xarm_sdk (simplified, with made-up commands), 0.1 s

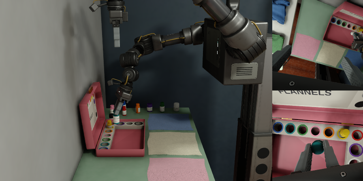R 611 -61 150, 40 10 -91, 22 -97 -1, 25. L 587 237 557, 0 0 -100, 0 -100 0, 110. Camera 575 1427 723, -5 -95 -30, -100 6 -2
right.set_servo_cartesian([611.2, -60.7, 150.3, -179.6, -24.5, 12.7])
right.set_gripper_position(189)
left.set_servo_cartesian([587.5, 236.7, 556.7, -180.0, 0.0, 0.0])
left.set_gripper_position(850)

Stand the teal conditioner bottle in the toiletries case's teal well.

right.set_servo_cartesian([623.9, -17.4, 151.1, -179.7, -24.6, 13.2])
right.set_gripper_position(168)
left.set_servo_cartesian([587.2, 236.5, 556.7, -180.0, 0.0, 0.0])
